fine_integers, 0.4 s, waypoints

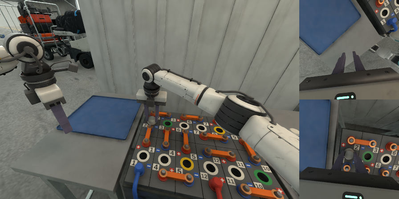R 623 -85 40, 11 -3 -99, -31 -95 -1, 36. L 498 242 152, 0 0 -100, -77 -64 0, 30. Base. Camera 156 -12 463, 83 -11 -54, -13 -99 0
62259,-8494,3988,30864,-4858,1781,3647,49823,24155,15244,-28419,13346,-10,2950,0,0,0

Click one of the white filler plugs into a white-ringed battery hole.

62287,-8590,2249,30866,-4863,1636,0,49991,24146,15081,-28424,13351,13,2950,5,1,3
